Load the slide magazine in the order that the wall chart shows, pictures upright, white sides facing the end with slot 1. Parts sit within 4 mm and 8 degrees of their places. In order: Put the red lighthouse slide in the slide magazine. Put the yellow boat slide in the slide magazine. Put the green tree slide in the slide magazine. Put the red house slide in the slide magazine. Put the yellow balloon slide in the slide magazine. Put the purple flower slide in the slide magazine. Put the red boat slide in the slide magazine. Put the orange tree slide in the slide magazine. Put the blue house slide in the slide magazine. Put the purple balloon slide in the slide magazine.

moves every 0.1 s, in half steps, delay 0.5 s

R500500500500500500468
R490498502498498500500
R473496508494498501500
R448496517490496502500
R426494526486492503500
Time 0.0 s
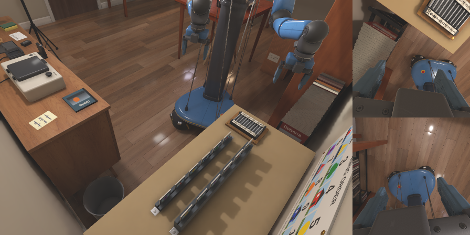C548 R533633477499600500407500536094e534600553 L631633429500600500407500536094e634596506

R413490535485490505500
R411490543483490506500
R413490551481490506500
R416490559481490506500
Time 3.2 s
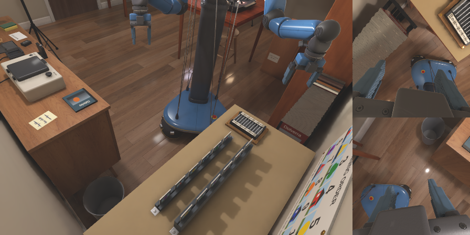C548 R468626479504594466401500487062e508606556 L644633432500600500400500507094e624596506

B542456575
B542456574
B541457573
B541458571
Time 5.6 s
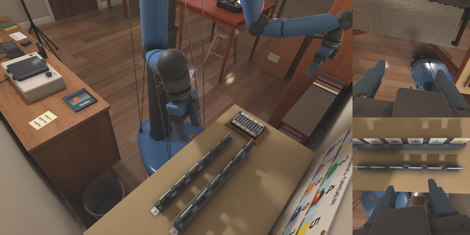C548 R523626352529594482446500416062e489606433 L671633457500600500431500427094e602596490

R492552461511510514500
R489572447514512518500
R489584437517514521500
R486588435517516523500
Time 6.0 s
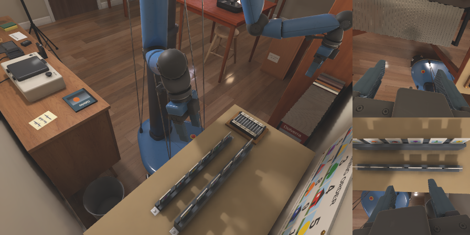C548 R523627352528594482446500416062e489606433 L672633457500600500431500427094e602596490

R488586441515516521500
R490582453514514519500
R494564471509508512500
R497544486
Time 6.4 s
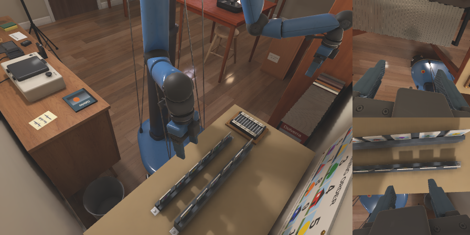C548 R521643340514599491439501421062e492605420 L671633457500600500431500427094e602596490

R497522496
hold
hold
hold
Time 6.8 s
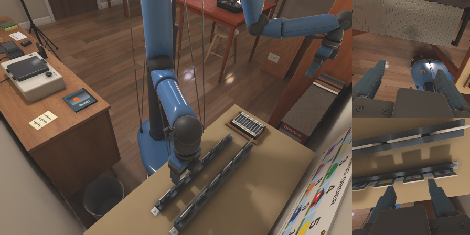C548 R519659330501600500432501427062e496603408 L672633457500600500431500427094e602596490

R502514502
R503526504
R501528504
R500524500
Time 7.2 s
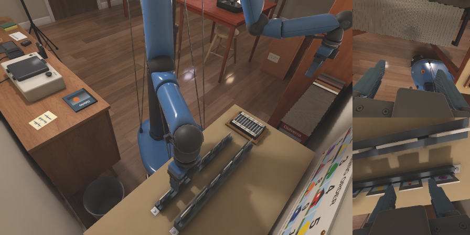C548 R519663329500600500431500427062e497602406 L671633457500600500431500427094e602596490

R500518500
R500510500
R500504500
hold
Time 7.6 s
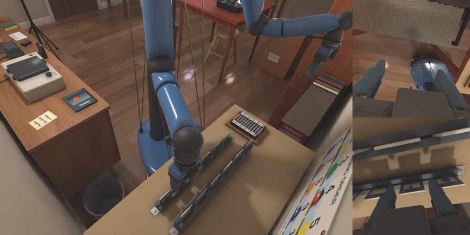C548 R519667330500600500431500427062e497603406 L672633457500600500431500427094e602596490

hold
R498500500500500500485
hold
hold
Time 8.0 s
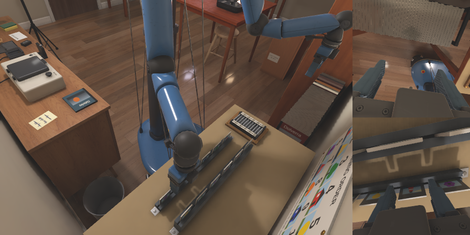C548 R519670330500600500431500427062e497602406 L671633457500600500431500427094e602596490

hold
R500498500500500500496
hold
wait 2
R500484500
